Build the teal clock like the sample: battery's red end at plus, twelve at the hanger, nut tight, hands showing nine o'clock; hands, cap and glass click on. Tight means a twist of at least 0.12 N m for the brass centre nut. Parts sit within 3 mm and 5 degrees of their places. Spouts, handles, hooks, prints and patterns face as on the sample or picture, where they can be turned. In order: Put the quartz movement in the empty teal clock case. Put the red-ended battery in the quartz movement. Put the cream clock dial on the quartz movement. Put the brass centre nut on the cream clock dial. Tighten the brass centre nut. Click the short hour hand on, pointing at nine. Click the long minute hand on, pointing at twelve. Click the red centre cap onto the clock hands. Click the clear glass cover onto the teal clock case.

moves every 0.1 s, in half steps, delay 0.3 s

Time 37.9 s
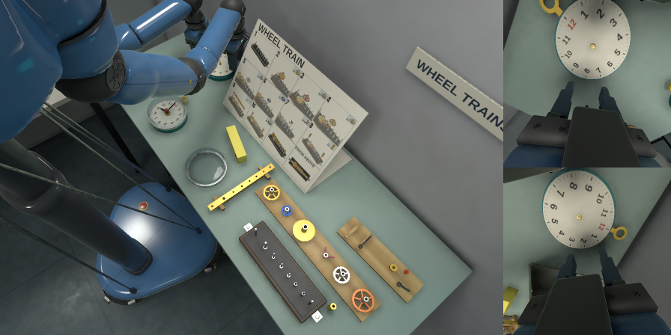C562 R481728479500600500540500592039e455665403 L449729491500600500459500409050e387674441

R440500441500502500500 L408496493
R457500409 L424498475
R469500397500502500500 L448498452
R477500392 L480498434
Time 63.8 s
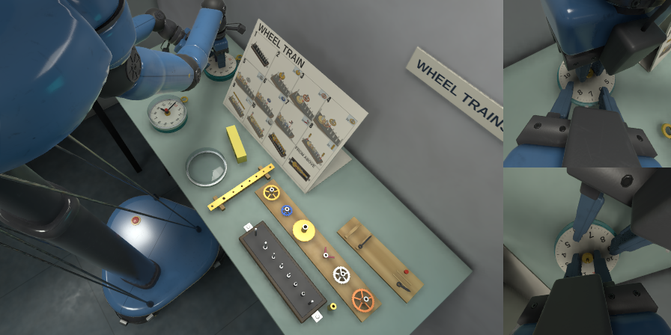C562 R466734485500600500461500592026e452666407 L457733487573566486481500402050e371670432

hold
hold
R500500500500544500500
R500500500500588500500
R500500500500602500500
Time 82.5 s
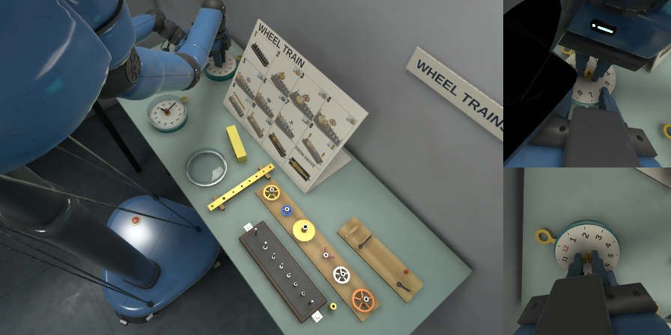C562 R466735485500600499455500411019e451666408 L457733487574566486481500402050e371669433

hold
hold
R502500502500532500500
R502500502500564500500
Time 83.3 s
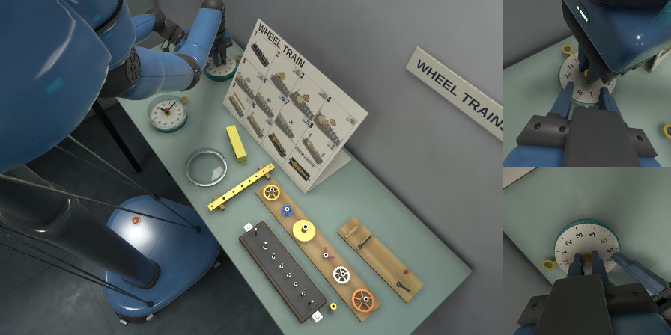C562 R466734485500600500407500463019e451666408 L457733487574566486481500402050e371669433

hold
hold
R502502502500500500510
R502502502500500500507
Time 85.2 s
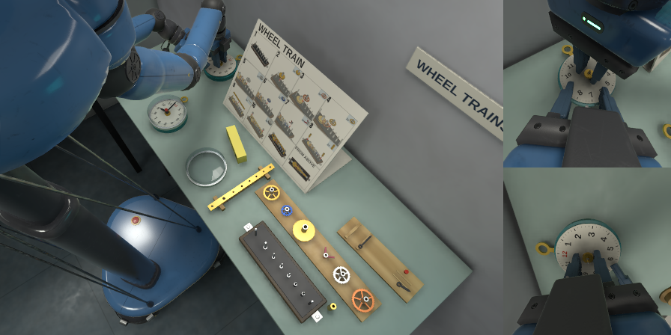C562 R466735486500600500454500411026e451666408 L457733487574566486481500402050e371669433

R500502502498390500500
R500502502498392500500
R500500502500392500500
R500500502500392500500
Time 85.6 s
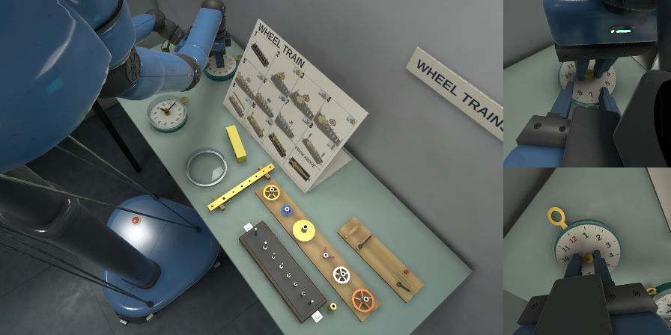C562 R466735485500600500524500403026e451666408 L457733487574566486481500402050e371669433

R502500502500392500500
R502502500500416500500
R500502500500460500500
hold
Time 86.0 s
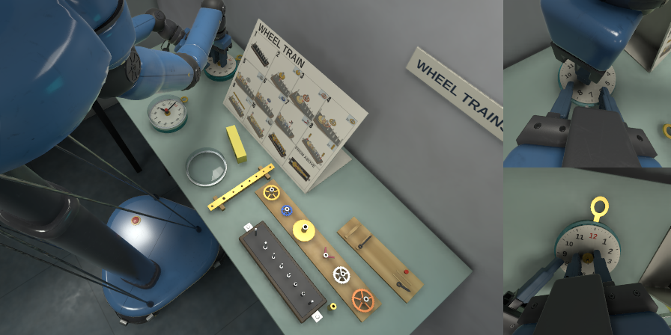C562 R466734486500600500587500451026e451666408 L457733487574566486481500402050e371669433

hold
R502500502500500500474
hold
hold
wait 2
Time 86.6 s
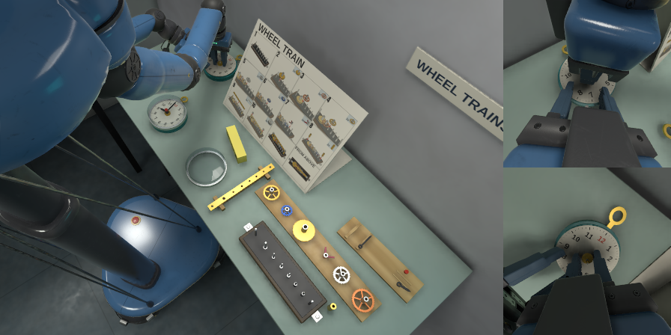C562 R466734486500600500598500478026e451666408 L457733487574566486481500402050e371669433

hold
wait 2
R500502502500526500500
R500502502500570500500
R500502500500600500500
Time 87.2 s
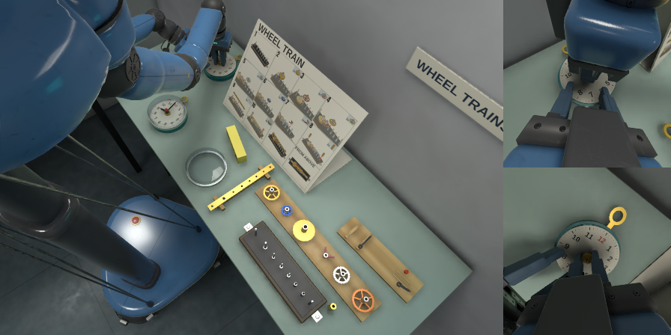C562 R466734486500600500598500478019e452666408 L457733487574566486481500402050e371669433

R500502500500608502500
R500502502500586502500
R500502502500542500500
R500502502500512500500
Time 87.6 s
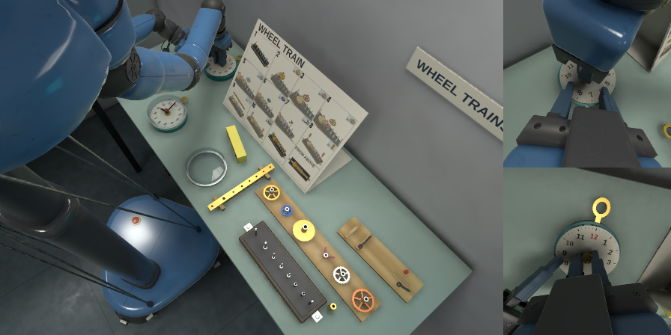C562 R466734486501600500579499438019e451666408 L457733487574566486481500402050e371669433

hold
hold
R500500502500546502500
R500500502500592502500
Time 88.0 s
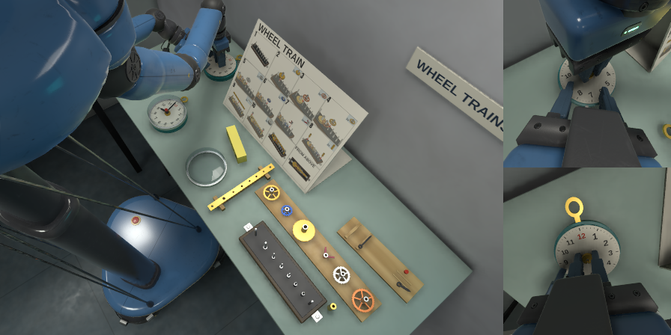C562 R466734485501600500549500413019e451666408 L457733487574566486481500402050e371669433

R500502502500608500500
R500502502500602500500
R500500504500564500500
R500500504500524500500
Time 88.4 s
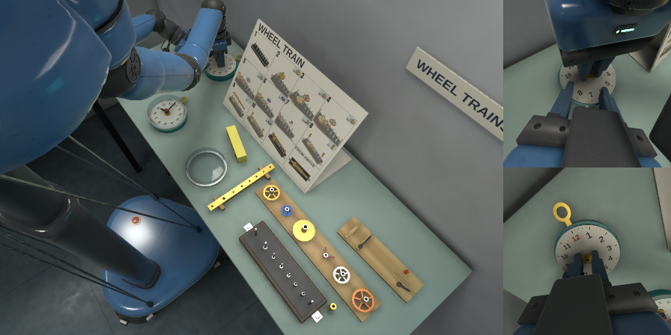C562 R466734485500600500518500402019e452666408 L457733487574566486481500402050e371669433

hold
hold
R500500504502548500500
R500500504502586500500
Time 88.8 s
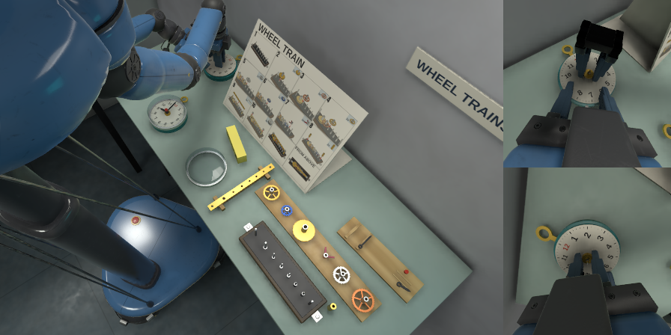C562 R466735485500600499470499405019e452666408 L457733487574566486481500402050e371669433

R500500504500564500500
hold
hold
hold
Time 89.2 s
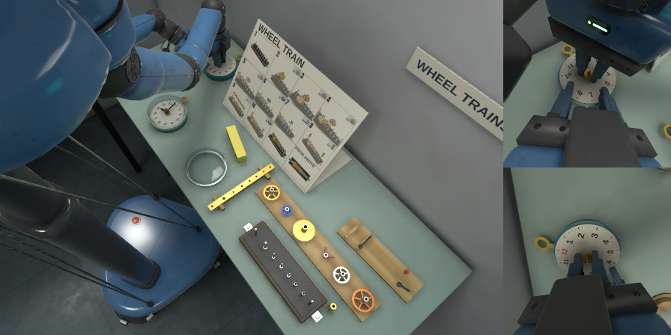C562 R466735485500600500441500419019e451666408 L457733487574566486481500402050e371669433

R502500504500548500500
R502500504500586500500
R502500502502564500500
hold
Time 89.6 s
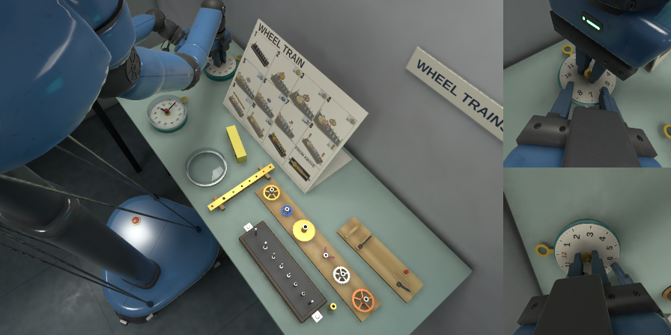C562 R466735485500600499430500428019e451665408 L457733487574566486481500402050e371669433

R502502502
R502502502498502500500
hold
hold
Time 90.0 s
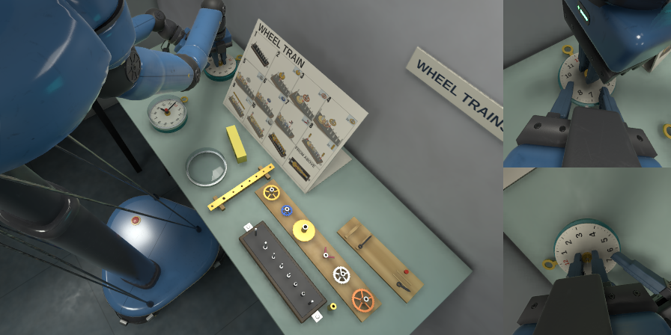C562 R466734485500600500409500458019e451666408 L457733487574566486481500402050e371669433

R502502502500544500500
R502502502500580500500
R502502502500558500500
R502502502500522500500
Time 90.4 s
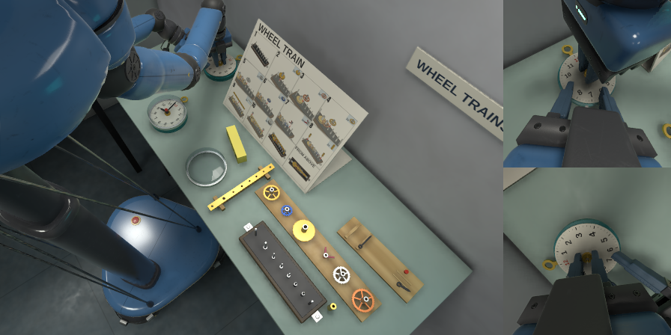C562 R466734485500600500409500459019e452666408 L457733487574566486481500402050e371669433

hold
hold
R502502502500500500510
R502502502500500500507
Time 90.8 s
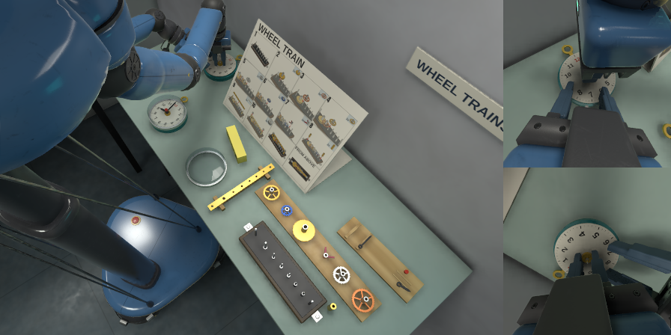C562 R466734486500600500400500496019e452666408 L457733487574566486481500402050e371669433

hold
hold
hold
hold
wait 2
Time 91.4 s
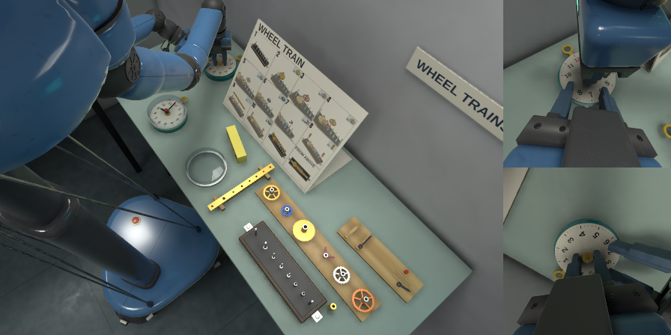C562 R466735486500600500400500497026e452666408 L457733487574566486481500402050e371669433

R500500500500492500500
R500500500500454500500
R500500502498414500500
R500502502498396500500
R500502502500392500500
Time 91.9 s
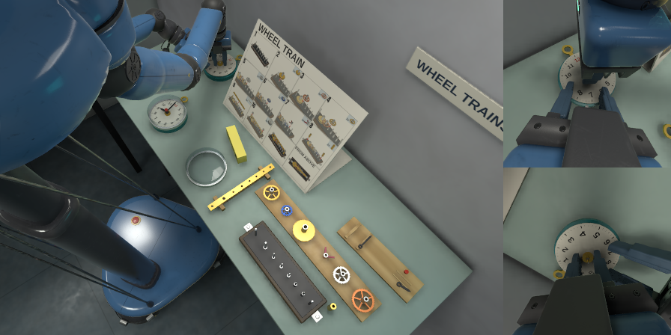C562 R466734486500600500400500494026e452666408 L457733487574566486481500402050e371669433

R500500502500392500500
R500500502500392500500
R500500500500392500500
R502500500500392500500
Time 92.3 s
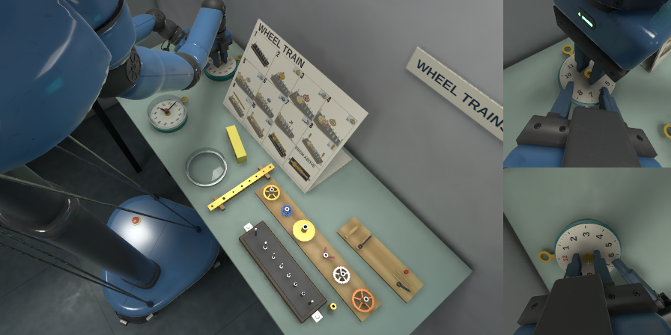C562 R466735486500600500429500429026e452666408 L457733487574566486481500402050e371669433

R502502502500392500500
R500502502500392500500
R500502500500392500500
R500502500498392500500
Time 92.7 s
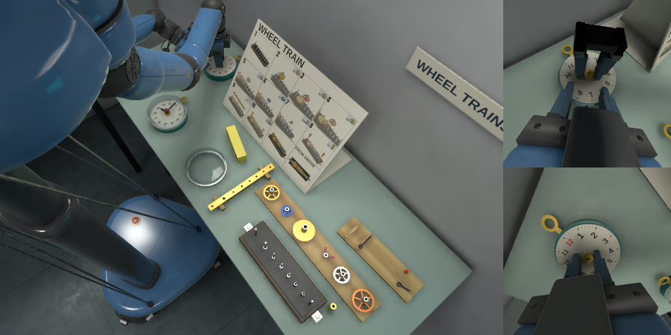C562 R466734486500600500503500400026e451666408 L457733487574566486481500402050e371669433

R500500502498392500500
R500500502500398500500
R502500502500436500500
hold
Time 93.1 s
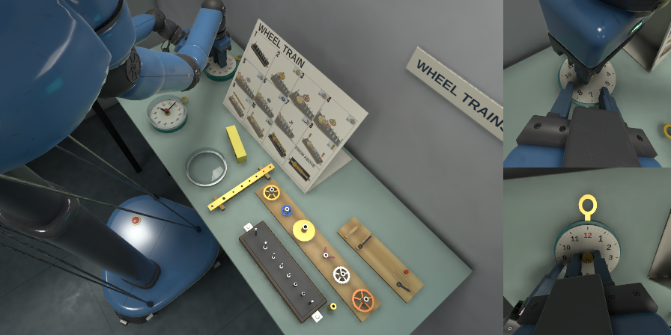C562 R466735485500600500576500434026e451666408 L457733487574566486481500402050e371669433

R500500502500498500500
R500502500500500500474
hold
hold
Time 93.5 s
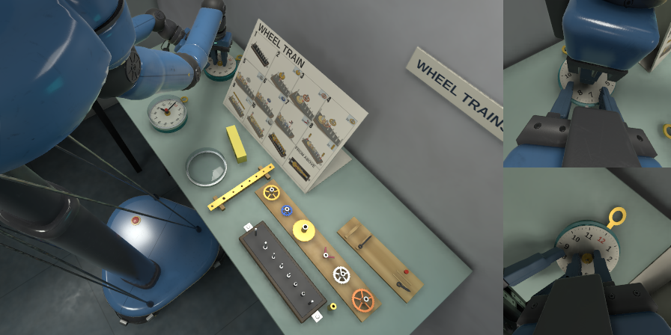C562 R466734486500600500597500478026e452666408 L457733487574566486481500402050e371669433

hold
hold
hold
hold
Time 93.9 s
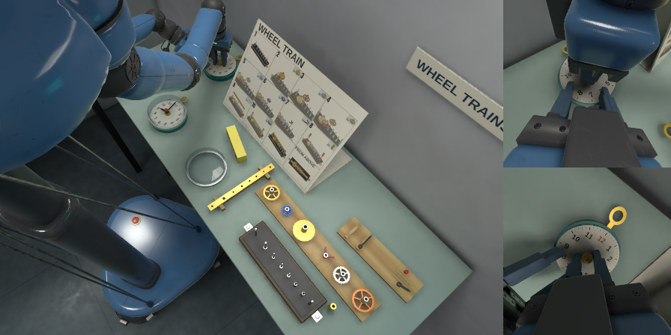C562 R466735485500600500597500478021e452666408 L457733487574566486481500402050e371669433

hold
R500500502500508500500
R500500502500546500500
R500500502500588500500
R500500502500608500500
R500500502500602500500
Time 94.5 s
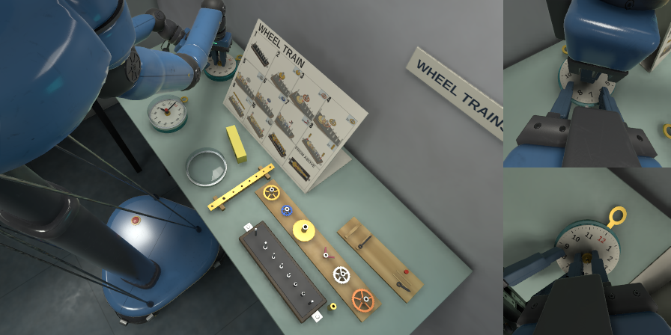C562 R466735485500600500597500476019e451666408 L457733487574566486481500402050e371669433

R500500502500564500500
R500500502500524502500
hold
hold
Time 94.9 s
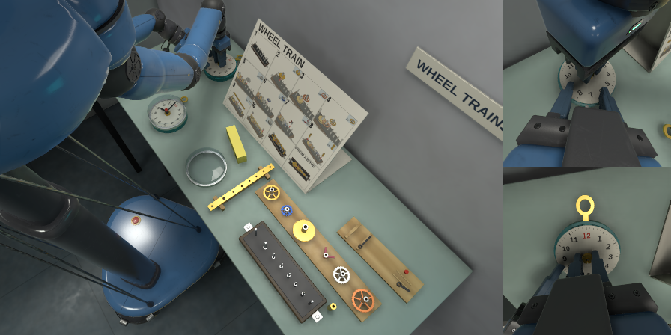C562 R466735485501600500558499419020e451666408 L457733487574566486481500402050e371669433

hold
R500500502500546500500
R500500502500592500500
R500502502500608500500
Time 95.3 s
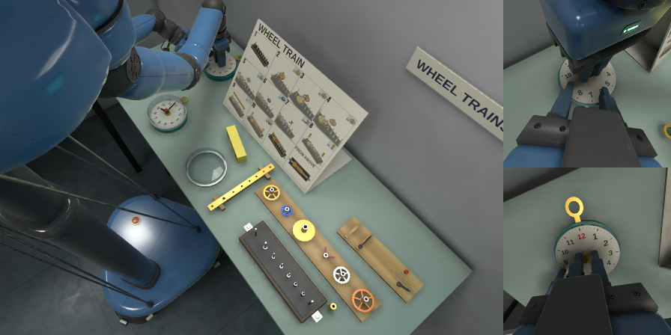C562 R466735485500600500549500413019e452666408 L457733487574566486481500402050e371669433

R500502504502604500500
R499502504500566500500
R499500504500524500500
hold
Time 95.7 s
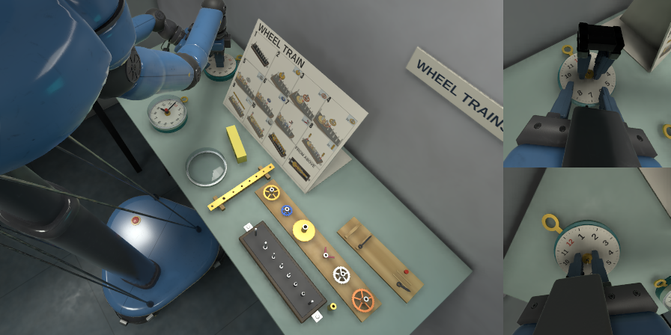C562 R467735485500600499488499401019e452666408 L457733487574566486481500402050e371669433

hold
R500500504502516500500
R500500504502528500500
R500500504500520500500
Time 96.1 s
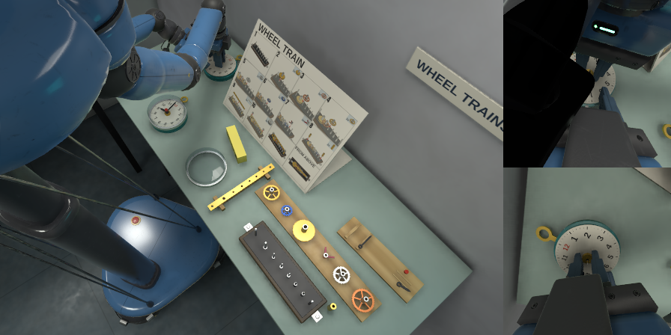C562 R466735485500600499469499405019e451666408 L457733487574566486481500402050e371669433

hold
hold
R502502504500500500511 L500510496
L500506496
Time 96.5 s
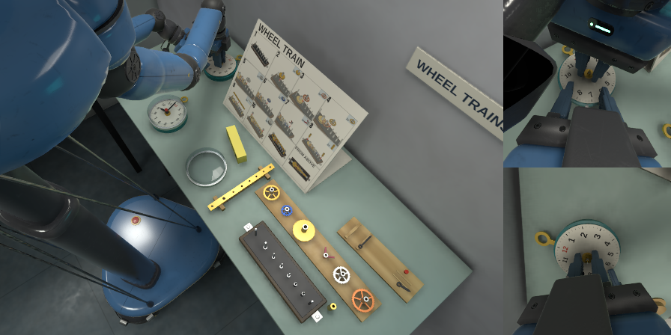C562 R466734485500600500457500410019e451666408 L457733487574566486481500402050e371669433

L500504498
hold
R500500500
hold
hold
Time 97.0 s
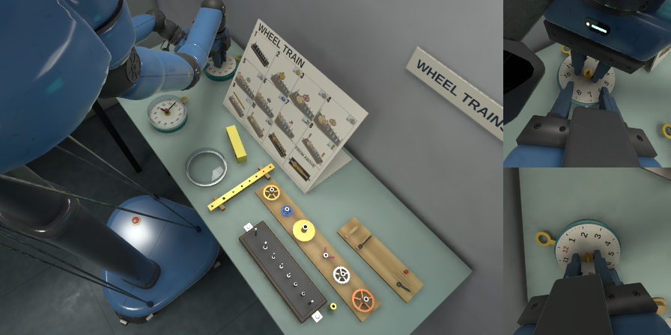C562 R466735486500600500457500410030e452665408 L457733487574566486481500402050e371670432

hold
hold
hold
hold
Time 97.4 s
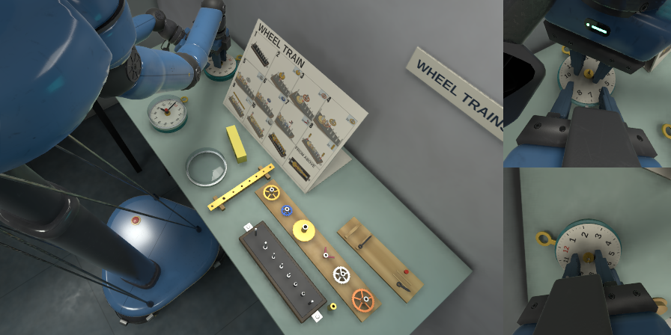C562 R466734486500600500457500410030e451666408 L457733487573566486481500402050e371670432

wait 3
R500488498 L498492498
R500474498 L496478499500500504500
R497456492 L482456504504500516500
R496446480 L463446509505500528500
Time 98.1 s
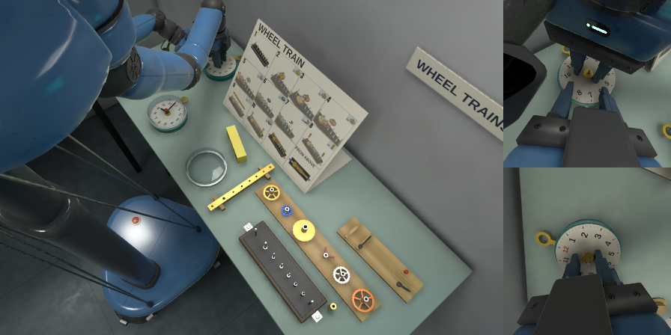C562 R466734486500600499457500410030e451666408 L457733487573567486481500402050e371670432

R494462448500502500500 L433462514506500535500
R494488416 L412486521507500539500
R496500402500502500500 L416498520506500535500
R500500401500502500500 L431502516505500528500
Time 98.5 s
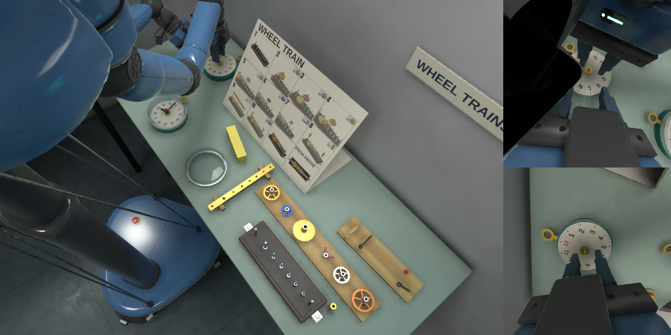C562 R466725483500600500457500410030e451668405 L451724488563577488481500402050e369672430

R502500401 L453502512502500518500
R504502403498502500500 L473502507501500512500
R504502403498504500500 L486500504
R502500401
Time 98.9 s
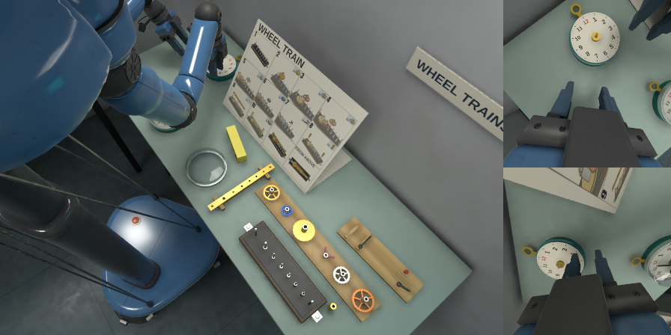C562 R465724462500600501455501410030e448680387 L435723492544590492482500402050e367673429

R502500405498502500500
R501500413
R501500427500502500500
R501500441500502500500
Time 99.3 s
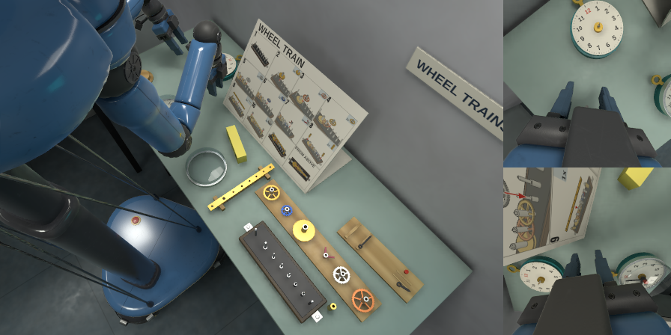C562 R466724440500600500454500411030e445687368 L432723493540591492481500402050e366673430

R501500462
R499500478
R499502490
hold
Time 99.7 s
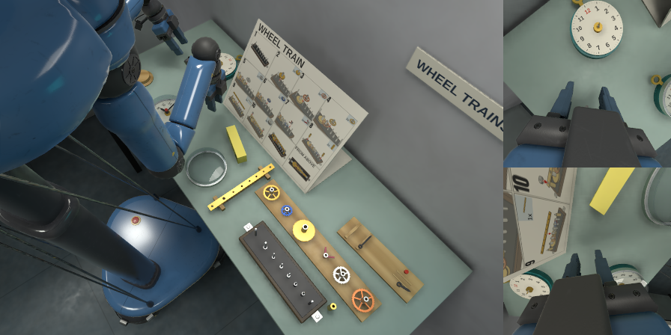C562 R467724425500600501452501412030e442689354 L432723493540591492481500402050e366673430

R500500500
hold
hold
B497496500
B493488500
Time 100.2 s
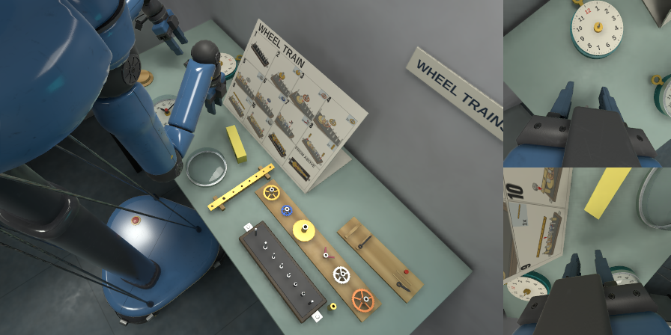C562 R466724423500600500453500412030e441689351 L432723493540591493482500402050e366673430

B487479500
B483472500
B479466500
B477463500
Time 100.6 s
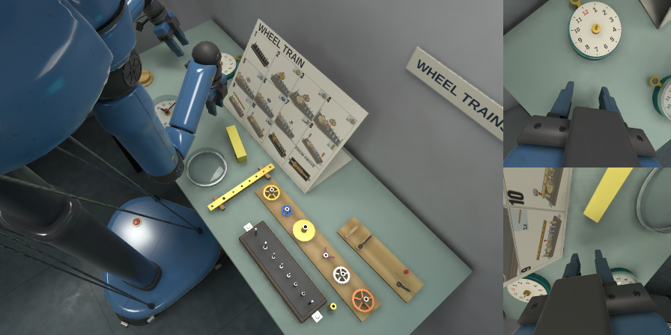C562 R468724421501600500453500412030e443689350 L434723491541591492482500402050e368673428

B476461500
B476462500
B478464500
B480468499
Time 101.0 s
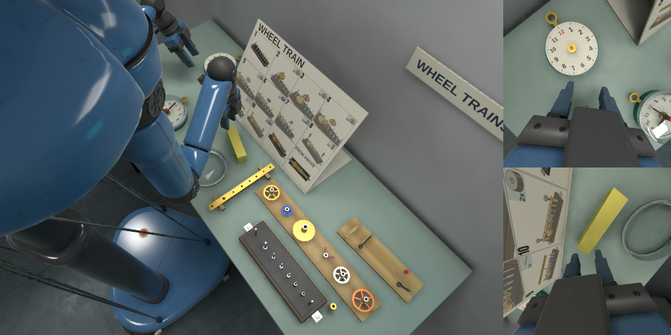C562 R480724406500600500453500412030e453689336 L446723475540591493481500402050e378673415

B484474499
B488481500
B494489500
hold
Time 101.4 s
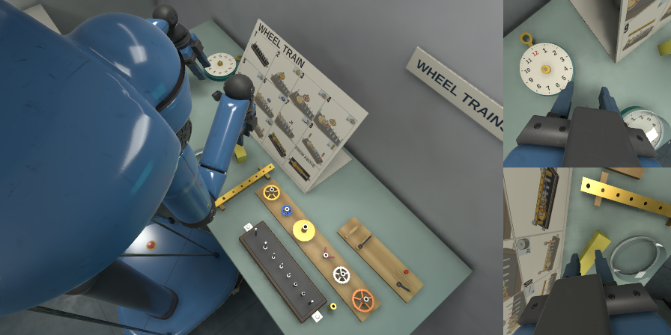C562 R491724391500600500452500412030e464689321 L457723461540591493481500402050e390673399

hold
hold
hold
hold
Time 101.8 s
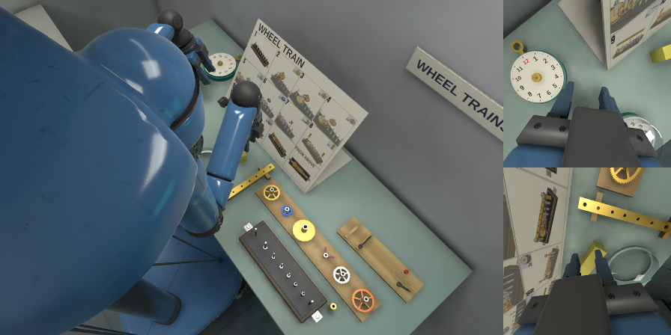C562 R494724388500600500452500412030e468689316 L460723457540591493481500402050e394673394

hold
hold
hold
hold
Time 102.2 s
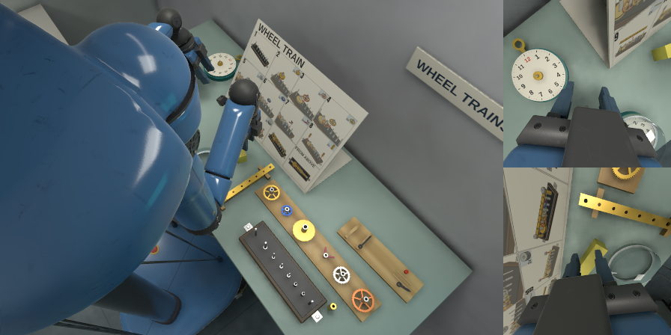C562 R494724388500600500452500412030e468689317 L459723458540591492481500402050e393673395

hold
R509500491
R521500477
R541500459500502500500
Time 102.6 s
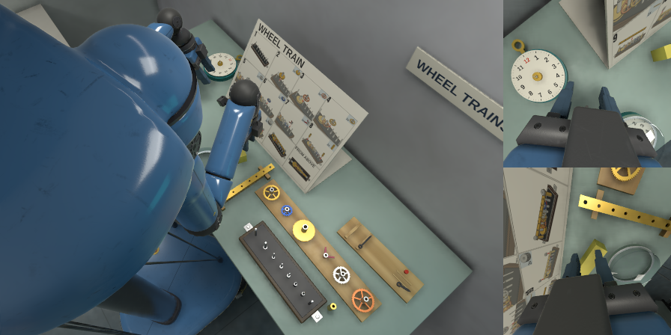C562 R494724388500600500452500412030e468689316 L460723458540591492481500402050e394673394

R557500443
R566498433500502500500
R572500427
R576500426500502498500
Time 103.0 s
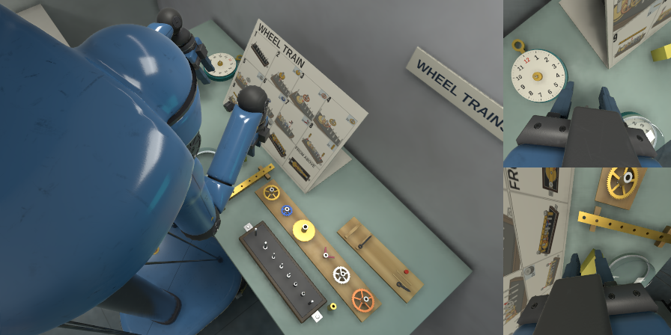C562 R500724382500600500452500412030e468689314 L460723458540591492481500402050e394673395

R577500424
R577500424498502498500
R577500424
R577498424500502498500
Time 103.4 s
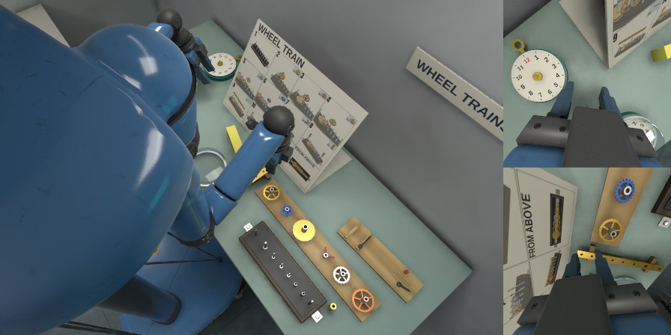C562 R516724366500600501451500413030e465689310 L460723458540591492481500402050e394673395

R577500424
R578500426498502498500
R578498426
R577498424498502500500
